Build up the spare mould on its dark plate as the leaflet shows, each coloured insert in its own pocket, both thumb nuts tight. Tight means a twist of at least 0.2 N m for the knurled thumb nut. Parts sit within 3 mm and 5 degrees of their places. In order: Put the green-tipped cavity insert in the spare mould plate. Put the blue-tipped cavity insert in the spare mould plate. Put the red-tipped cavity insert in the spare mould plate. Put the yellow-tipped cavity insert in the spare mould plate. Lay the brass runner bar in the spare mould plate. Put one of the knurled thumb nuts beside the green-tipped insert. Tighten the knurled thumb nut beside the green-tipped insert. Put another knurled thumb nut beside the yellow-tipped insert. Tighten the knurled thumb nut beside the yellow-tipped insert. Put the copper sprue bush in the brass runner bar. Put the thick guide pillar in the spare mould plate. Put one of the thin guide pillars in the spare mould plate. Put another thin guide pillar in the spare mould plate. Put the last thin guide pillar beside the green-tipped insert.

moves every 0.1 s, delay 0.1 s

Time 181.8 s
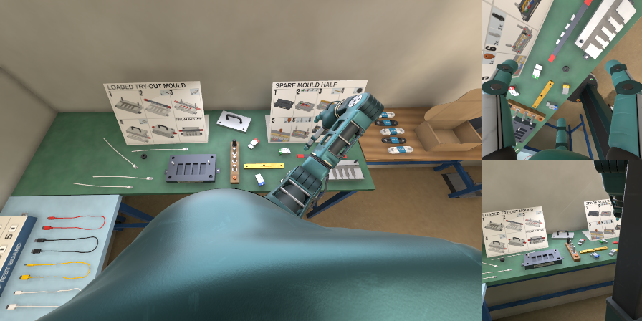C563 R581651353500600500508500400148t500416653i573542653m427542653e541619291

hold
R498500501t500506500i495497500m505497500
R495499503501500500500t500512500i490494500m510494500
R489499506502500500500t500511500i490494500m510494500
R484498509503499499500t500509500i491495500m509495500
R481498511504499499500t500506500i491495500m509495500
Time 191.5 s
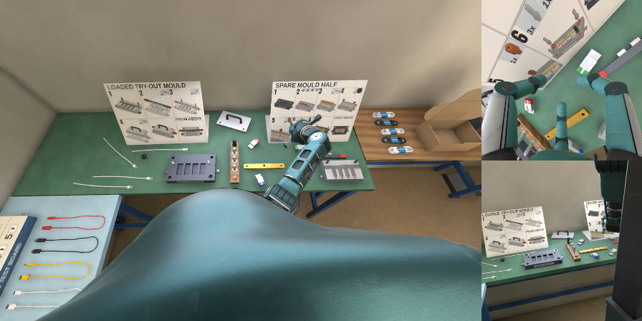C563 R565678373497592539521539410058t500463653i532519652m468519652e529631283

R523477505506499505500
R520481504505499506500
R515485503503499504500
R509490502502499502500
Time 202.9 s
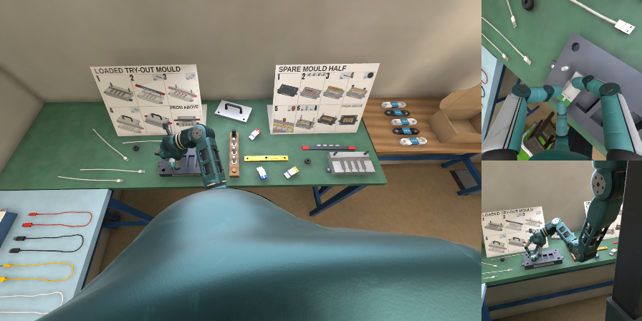C563 R427672340453588500588547502027t500492645i525514652m474515652e488639277

R501505500
R500505500t500499500
R500504500m526485487
R500504500i476486487m525485487
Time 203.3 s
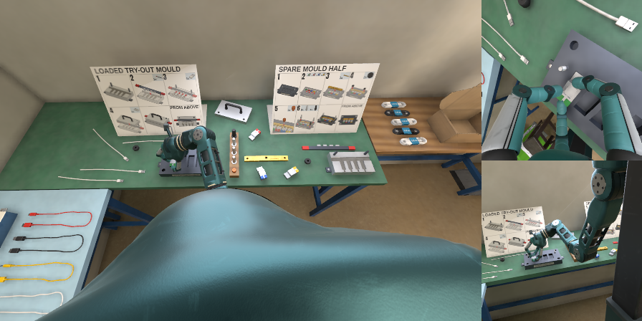C563 R427674340453588500588547502027t500492645i525514652m474515652e488640277

Ri475486487m526485487
Rt500501499i474485486m526485486
Rt500502499i473484486m527484486
R500503500i473484485
Ri472484484m528484485
Ri472484485
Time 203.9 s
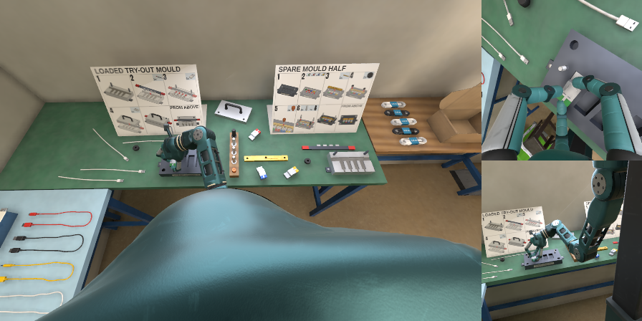C563 R427674340453588500588547502027t500493644i525514652m475515651e488639278

Ri473484485
Rm527484486
hold
Rt500499500
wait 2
Rt500501500
Ri472484484m529483485
Ri471483484
Ri472484485m528484485
hold
Rt500499500i473485485m527484486
Ri474485486
Rt500499501m526485487
Rm527484486
Rt500501500i473484485
Rt500500499
Ri474485486m526485487
Rt500499500
R500502500t500492504i482489492m519489492
Rt500481507i495497498m505497498
Rt500476508i503502501m497502501
R500502500t500482505i504502501m496502501
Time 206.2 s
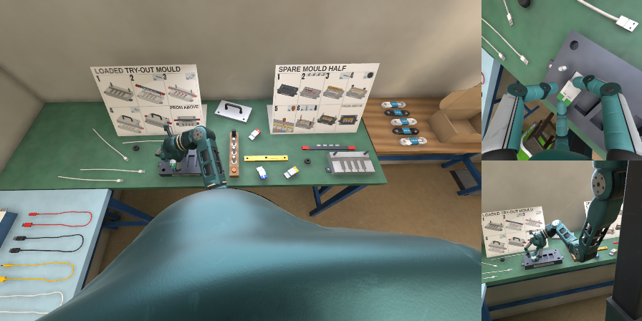C563 R427674340453588500588547502043t500472651i527515652m473516652e488639278

Ri504502500m496502501
R500502500i504502500m496502501
R500500500
R500496500t500499500m496503502
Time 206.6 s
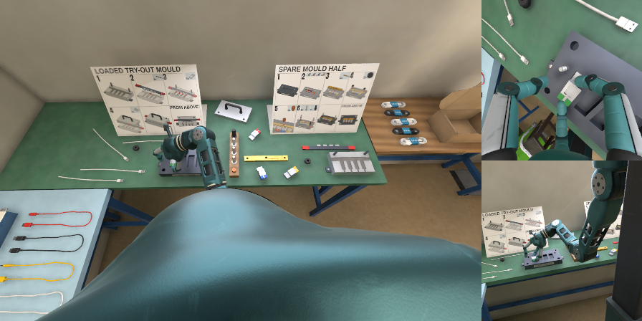C563 R427674340453588500588547502050t500467652i530517652m472516652e488639278

R500491500i501500501
R500487500i499499500m499501500
R500491499m501499499
hold
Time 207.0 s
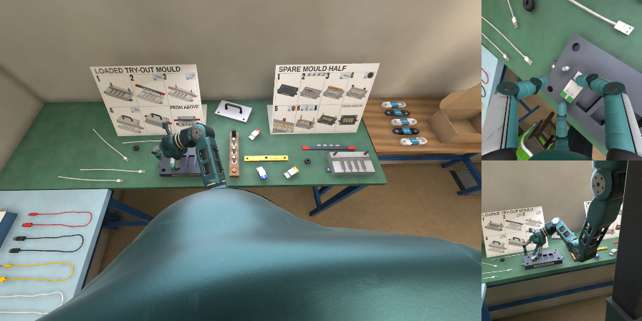C563 R427670340454589500589546502052t500466652i530517652m470518652e488639278

R500500500
hold
hold
hold
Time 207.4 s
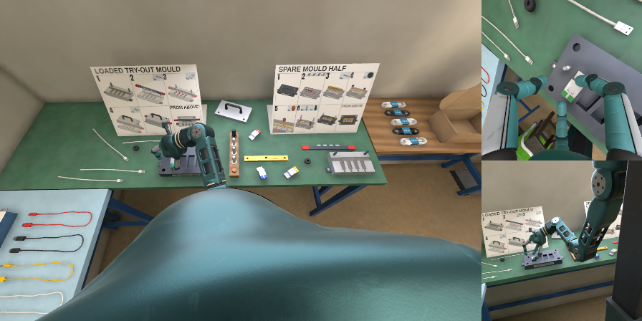C563 R427670340453589500589546502052t500466652i530517652m470517652e488639278

R500498500
R500492500e500493499
R500484500e500484499
R500478500e500478499
R500473499e500477500
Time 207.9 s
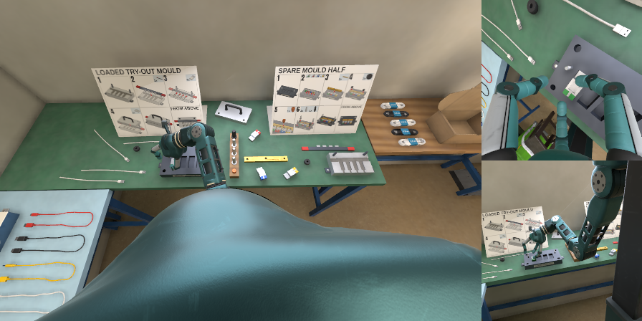C563 R427669340453589500588547502052t500466652i530517652m470517652e488638278

R500473499e500477500
R500475500e500477500
R500478500e500478500
R500479500e500479500
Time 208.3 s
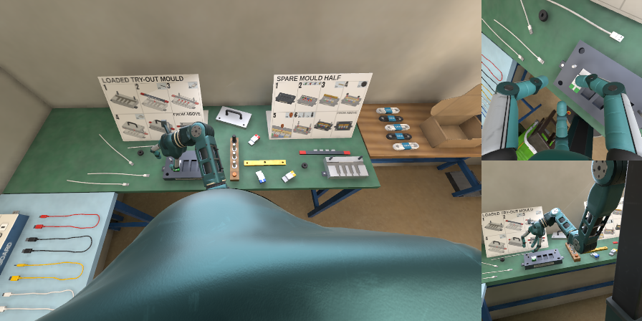C563 R427668340454589500589546502052t500466652i530517652m470517652e488638278

R500479500e500479500
R500479500e500479500
R500479500e500479500
R500481500e500479499
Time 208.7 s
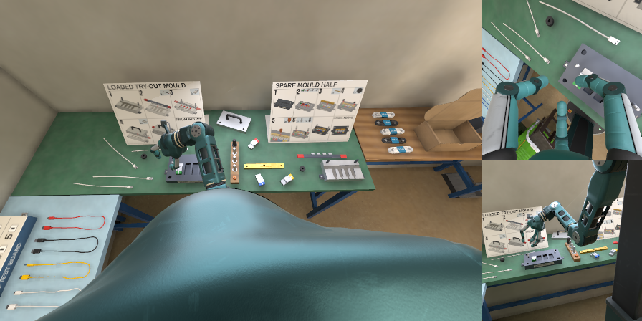C563 R427668340454589500589546502052t500466652i530517652m470517652e488639278

R500487500e501480498
hold
hold
hold
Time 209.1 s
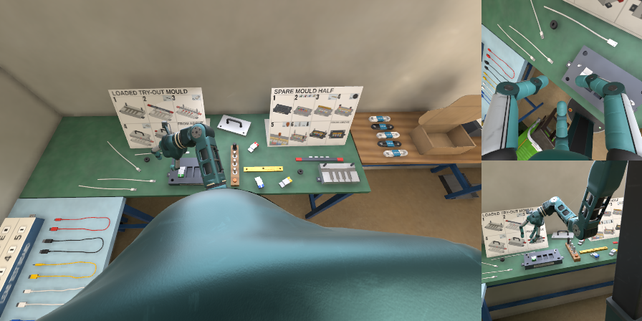C563 R427670340453589500588547502052t500466652i530517652m470517652e488639278

hold
hold
R501491500t500503500i497499500m502499500
R501482501t500503499i496498499m504498499
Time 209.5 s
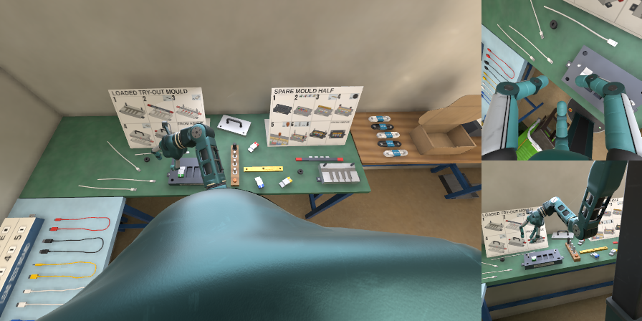C563 R427668340453588500588547502049t500468652i528516652m471517652e488639278

R501471501t500512496i486492495m514492495
R501463500t500502500i498499500m502499500
R503454501501500500500t500506499i492496498m507496498
R506449503501501499500t500495502i505503503m495503503
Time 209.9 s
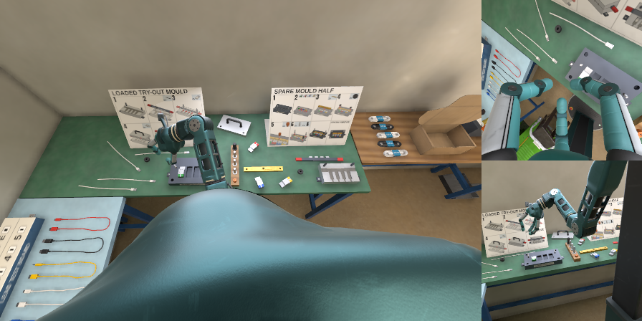C563 R428655340454589501589546502035t500473651i522513651m477513651e487638282

R513448506502501499500
R521450509503502499500
R531457513505502499500
R540466517507502498500
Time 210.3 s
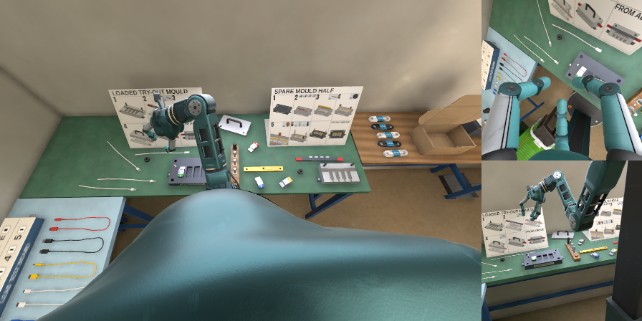C563 R436635344455589507589545502043t500470652i525515653m474515653e488633290

R547477521510503498500
R550486522512504497500
R550494521514505496500
R549498520516506494500
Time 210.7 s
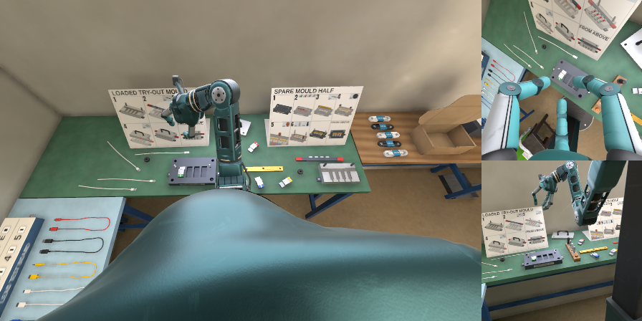C563 R456628353459588524591541505044t500469652i526515653m474515653e496631294

R545500519518506494500
R542501517518506493500
R538501514518506493500
R536501511517506493500
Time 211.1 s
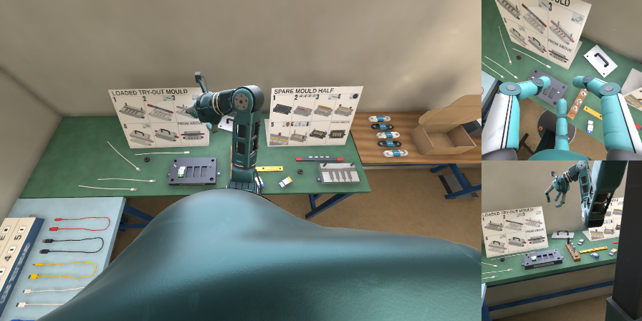C563 R476628361471581551595530506044t500469652i526515653m474515653e503634289

R534501508517506492500
R534501505518506492500
R533501501518506492500
R532501497517507492500
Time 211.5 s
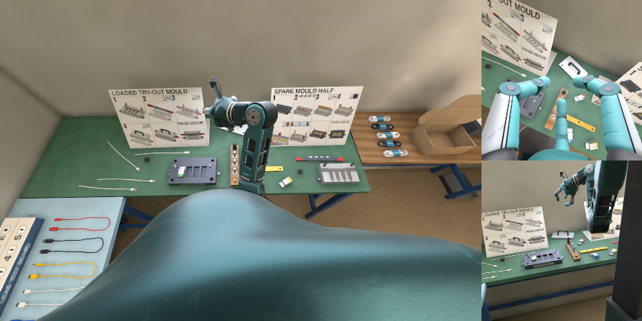C563 R490628363485568572598518504044t500469652i526515653m474515653e505639279

R531501492517507491500
R531501488516507491500
R530501483516507491500
R529502477516507490500
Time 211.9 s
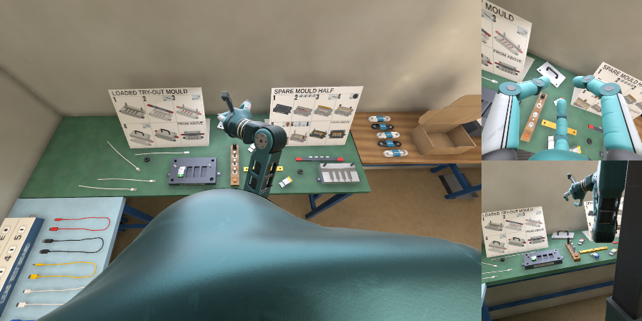C563 R501627359498553585600507498044t500469652i526515653m474515653e505644265

R528502469516508490500
R528503462514508490500
R528508457509508490500
R527514456504508491500
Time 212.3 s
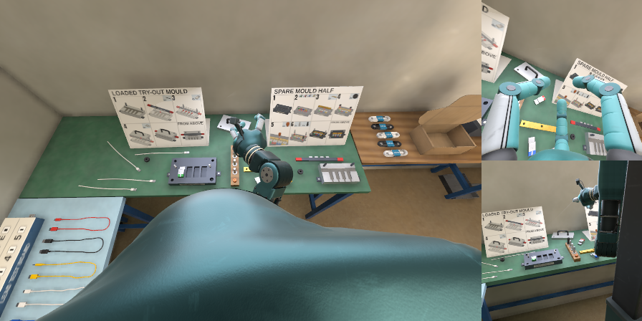C563 R514629345514535593599494488044t500469652i526515653m474515653e497646243

R524525460498508493500
R521535467493507496500
R515540477487506500500
R510539486482505503500
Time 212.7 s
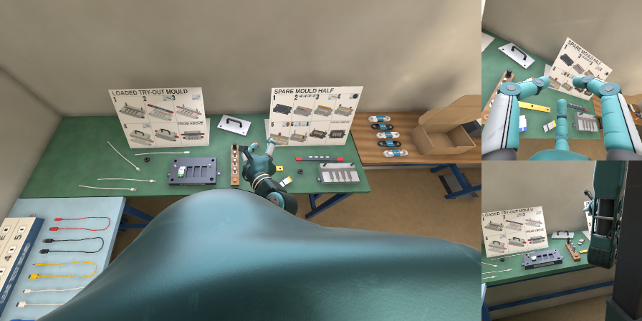C563 R523641331524541588597487479044t500469652i526515653m474515653e486645232

R506534493480503504500
R504528497480502505500
R502523499480502505500
R501521501480502505500
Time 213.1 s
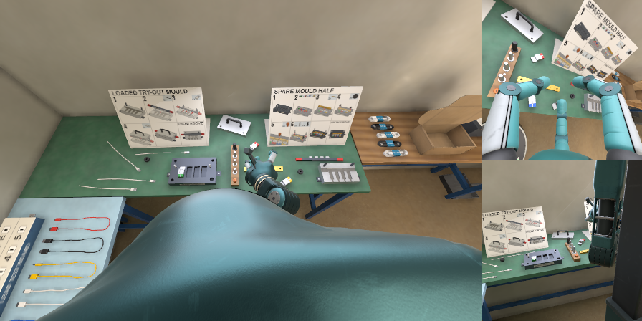C563 R524654328524565572597488479044t500469652i526515653m474515653e491646237

R500519501480502505500
R500519502480502505500
R500523502481503504500
R500527502481503502500
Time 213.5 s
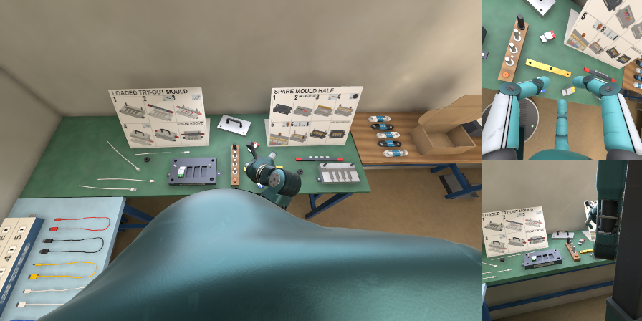C563 R524665328521585548597488479044t500469652i526515653m474515653e499646247

R500532502480503501500
R500534502480504500500
R500534502481504500500
R500532502481504500500
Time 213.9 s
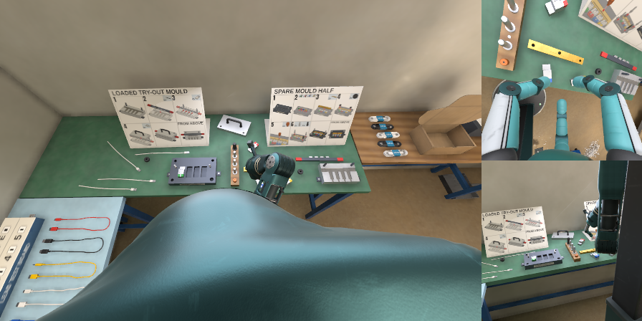C563 R524679328523595521596482478044t500469652i526515653m474515653e502646255

R500529502482504500500
R500527502482503500500
R500525502482503501500
R500523502482503502500
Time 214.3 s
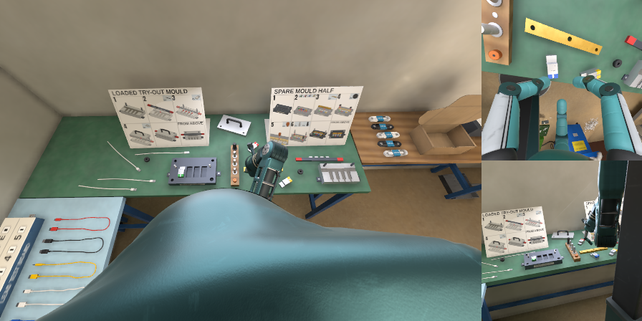C563 R524690328523597495595477479044t500469652i526515653m474515653e505644265

R500519502481503503500
R500514502481503504500
R500510502483503505500
R500507502486502505500
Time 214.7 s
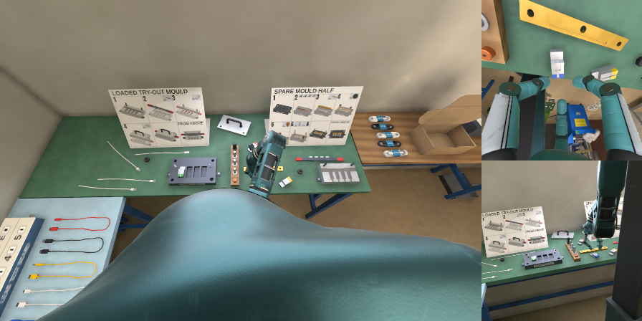C563 R524696328517594471595476481044t500469652i526515653m474515653e509639279

R501505501489501504500
R501503501492501502500
R500502500495501501500
R499501500497500501500
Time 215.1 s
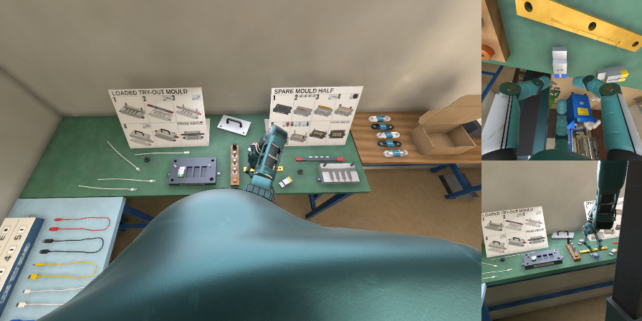C563 R524697328513590459596478482044t500469652i526515653m474515653e512635286

hold
hold
hold
R500508498
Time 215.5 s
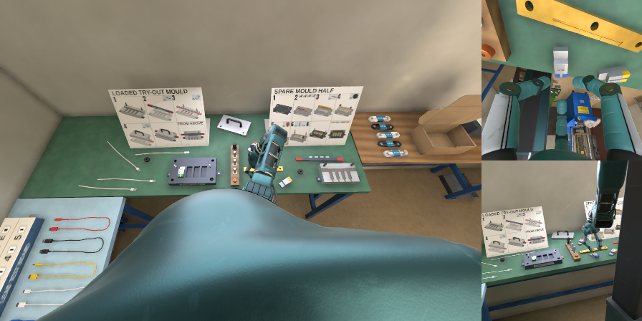C563 R524697328513590458596478483044t500469652i526515653m474515653e512634287

R499516496
R499521496500499500500
R499520498
R500515500
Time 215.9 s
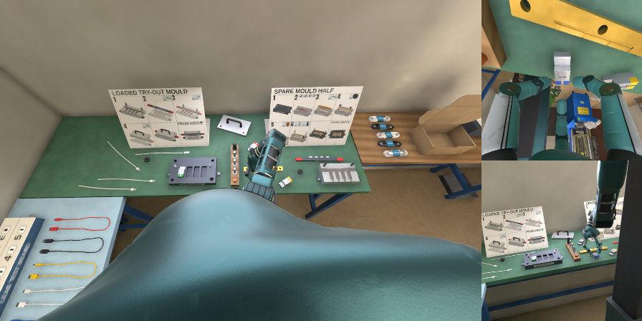C563 R524705327513590458596478484044t500469652i526515653m474515653e512634287

R500510501t500502500i497498500m503498500
R500506501t500508500i492496500m508496500
R500503500t500511500i489494500m511494500
Rt500511501i495497500m509495500
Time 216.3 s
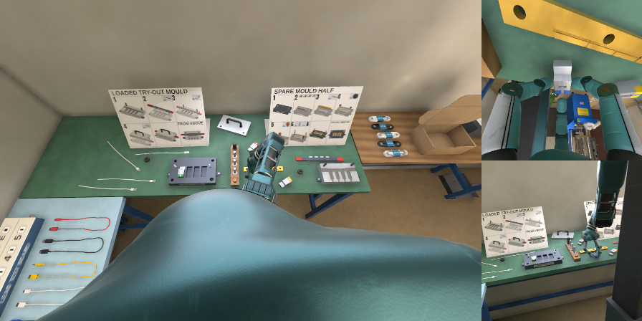C563 R524708327513590458596478484028t500477653i520511654m482511653e513633288

Rt500502500i500500499
Rt500505497i491495495m506497496
Rt500514492i478487488m516491489
Rt500523488i469482480m524486483
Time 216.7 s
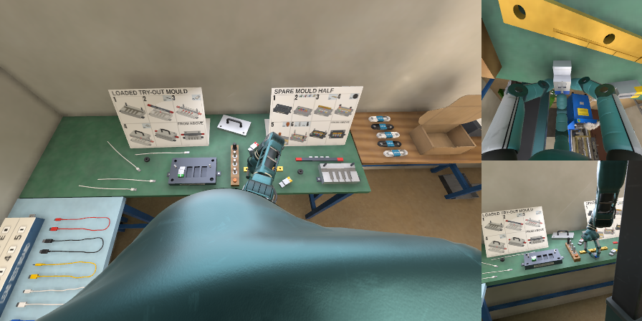C563 R524708327513590458596478484022t500479652i519511652m487508651e513633288

Rt500525486i466481477m526485482
Rt500520490i473484483m519489487
Rt500518491i475485485m517490489
R500498501
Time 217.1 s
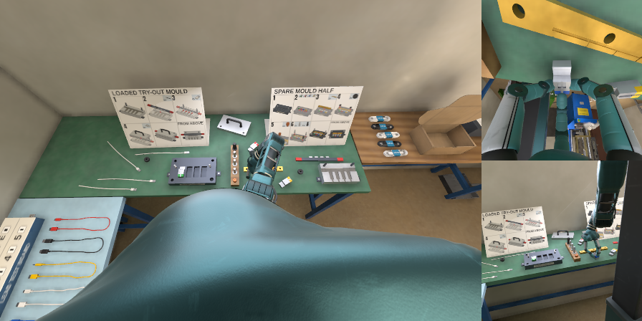C563 R524708327513590458596478484021t500479652i518511652m487507651e513633288

R500495500
R500491500t500519490i474484484m518490488
R500488500t500518491i475485485m517491489
R500488500i475485485m517491489
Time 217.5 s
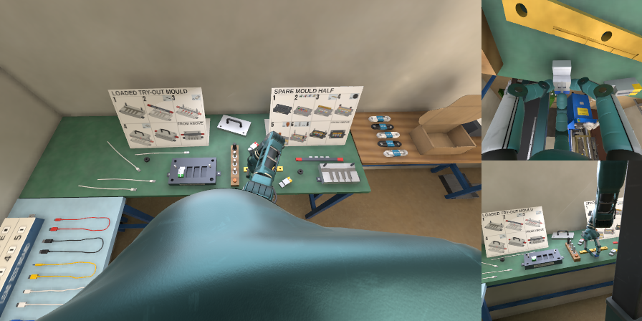C563 R524704327513590459596478484021t500479652i518511652m487507651e512634287

R500489499t500519490i474484484m518490488
R500492499t500522488i471482480m521488485
R500495500t500524487i468481478m524487483
Rt500525485i467480476m525486481
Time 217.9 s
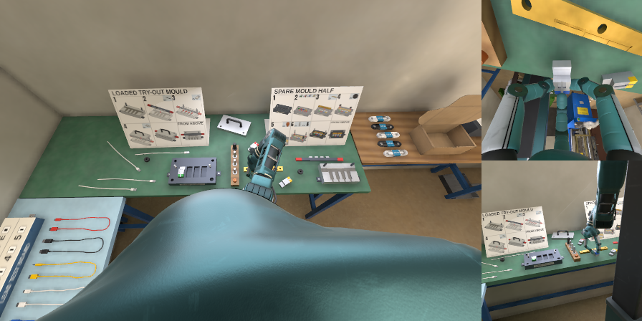C563 R524701327513590458596478484021t500480652i518511652m488507651e512634286

Ri467480476
Rt500525486i467480476
hold
Ri467479476m525487482
R500496500502500499500i467479476m525487482
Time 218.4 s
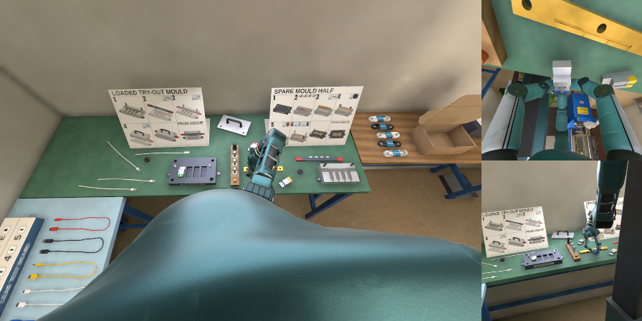C563 R524701327513590458596478484020t500480651i518511652m488507651e512634286

R499493500505499498500i467479476m525487482
R499490499511498497500i467479476m525487482
R498489498516498496500i467479476m525487482
R496485497519499496500i467479476m525487482
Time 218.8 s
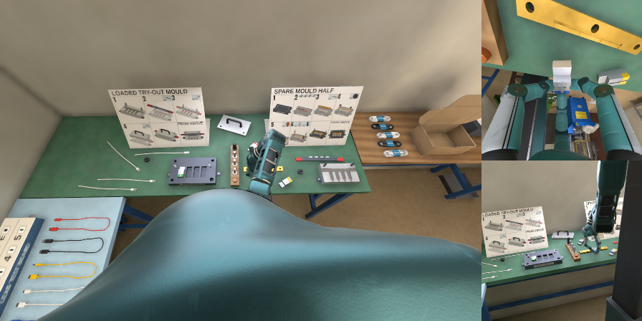C563 R524698327518594472596477482020t500480651i518511652m488507651e509639277

R493480498519499497500i467479476m525487482
R485475500518500500500i467479476m525487482
R478473502517501503500t501525486i467479476m525487482
R474478503518502505500t501525486i467479476m525487482
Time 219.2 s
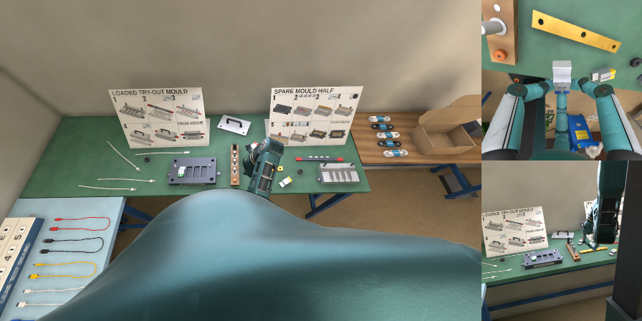C563 R518689328518598497595481477020t500480651i518511652m488507651e504644264

R473484503518501506500t501525486i467479476m525487482
R473489502519501507500t501525486i467479476m525487482
R474492502519501507500t501525486i467479476m525487482
R474495502519501507500t501525486i467478476m525487482
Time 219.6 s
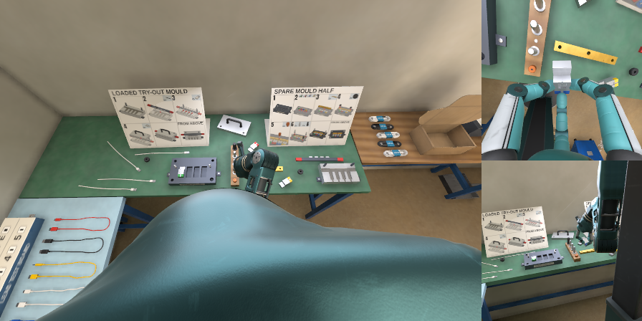C563 R507684330510597523596497472020t500480651i518511652m488507651e500646251

R472496503518501508500t501525486i468478476m525488482
R466497504517502510500t501525486i468478476m525488482
R461498505515502511500t501525486i468478476m525488482
R455498506506503511500t501525486i467478475m525488482
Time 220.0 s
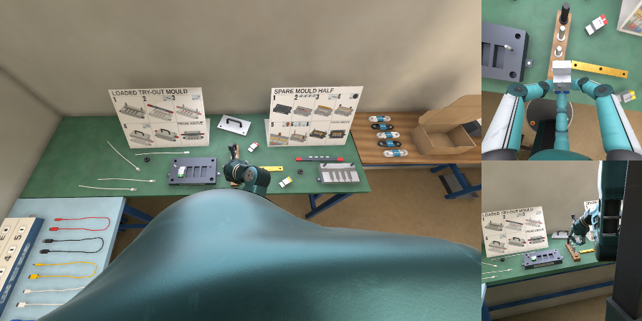C563 R491683332497589546594518471020t500480651i518511652m488507651e496646238

R452498508495503509500t501525486i467478475m525488482
R457498509487503506500t501525486i468478476m525488483
R466498508482503503500t501525486i468478476m525488483
R473498507480502502500t501525486i468478476m525488483
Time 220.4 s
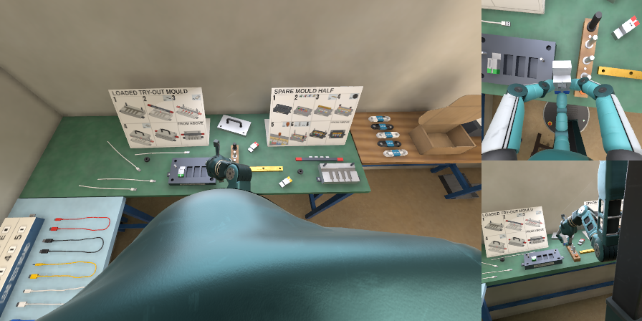C563 R476682335492595532591519464020t500480651i518511652m488507651e498646246

R475498506480502500500t501525486i468478476m524488483
R477499505480502499500t501525486i468478476m524488483
R477500505480502499500t501525486i468478476m524488483
R478501506481502498500t501525486i468478476m524488483
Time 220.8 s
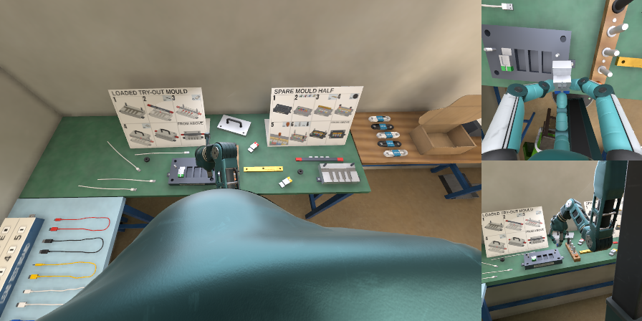C563 R466683336494600503590507457020t500480651i518511652m488507651e495644264

R478502506481501498500t501525486i468478476m524489483
R476503506481501497500t501525486i468478476m524489483
R475505506481502497500t501525486i468478475m524489483
R473509506482502497500t501525485i468478475m524489483
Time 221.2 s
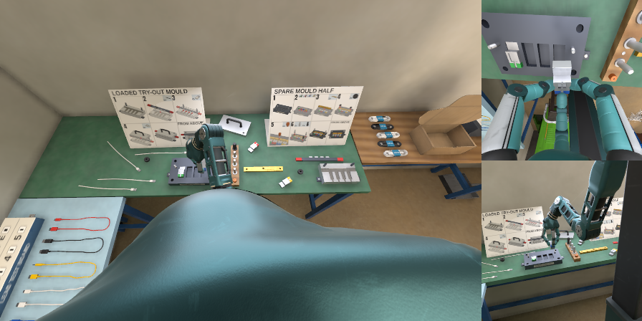C563 R455685338498596472589489455020t500480651i518511652m488507651e489638281

R473514506483502497500t501525485i468478475m524489483
R478520505487502497500t501525485i468478475m524489483
R485525503491501498500t501525485i468478475m524489483
R493523501495501499500t501525486i468477476m524489484
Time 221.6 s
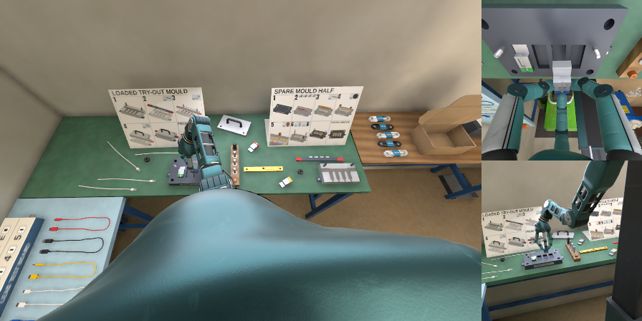C563 R447694339501589455587477457020t500480651i518511652m488507651e482629294

R498518500t501525486i468477476m523489484
R501511500t501525486i468477476m523489484
R501507500t501525486i468477476m523489484
R500503501t501525486i468477476m523489484
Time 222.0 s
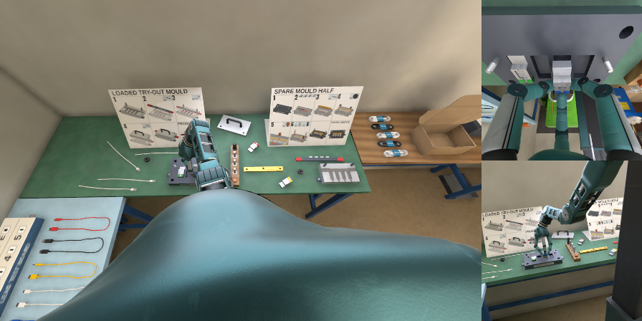C563 R447698339501589455587477456020t500480651i518511652m488507651e481627296

Rt501525486i468477475m523490484
Rt501525486i468477475m523490484
Rt501525486i468477476m523490484
Rt501525486i468477476m523490484
Rt501525486i468477476m523490485
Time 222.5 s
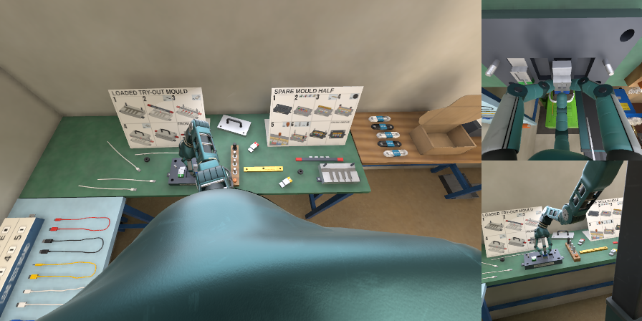C563 R447699339501589455587477456020t500480651i518511652m488507651e481627296

R500500500t501525486i468477476m523490485
R500501500498500499500t501525486i468477476m523490485
R501502500497500499500t501525486i468477476m523490485
Rt501525486i468477476m523490485
R501501500499500500500t501525486i468477475m523490485
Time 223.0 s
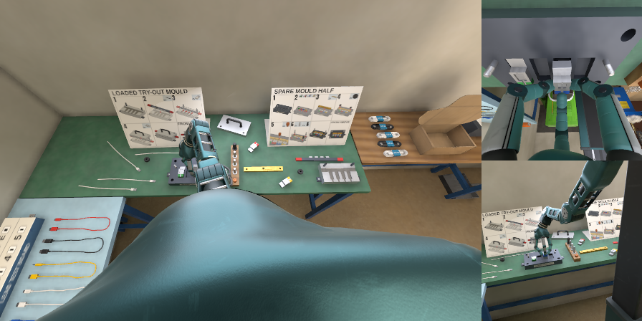C563 R447699339502588453587475457020t500480651i518511652m488507651e481625299

R500501500t501525486i468477475m522490485
R500503500t501525486i468477475m522491485
R500505500t501525486i468477475m522491485
R500505500t501525486i468477475m522491485
